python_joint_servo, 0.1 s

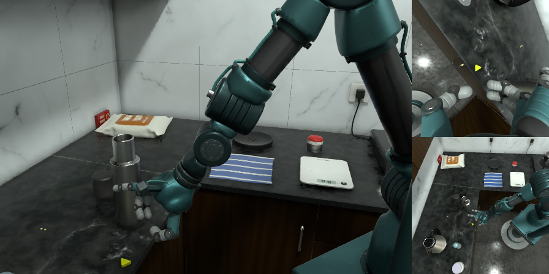R joints -55 23 129 0 -8 41, 343 458 116, 34 47 -81, 89 13 44, 25, tips 0 -24 128, 35 102 130, 12 19 131, -12 19 131, -35 102 129. Camera -269 666 571, 81 -47 -36, -50 -87 1
arm.servo_j([-0.960, 0.409, 2.259, 0.005, -0.146, 0.709])
arm.gripper.move(0.025)
arm.move_thumb(0.000, -0.024, 0.128)
arm.move_index(0.035, 0.102, 0.130)
arm.move_middle(0.012, 0.019, 0.131)
arm.move_ring(-0.012, 0.019, 0.131)
arm.move_little(-0.035, 0.102, 0.129)

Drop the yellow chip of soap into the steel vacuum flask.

arm.servo_j([-0.969, 0.490, 2.227, 0.011, -0.200, 0.719])
arm.move_thumb(0.000, -0.023, 0.128)
arm.move_index(0.035, 0.102, 0.129)
arm.move_middle(0.012, 0.021, 0.131)
arm.move_ring(-0.012, 0.021, 0.131)
arm.move_little(-0.035, 0.102, 0.130)
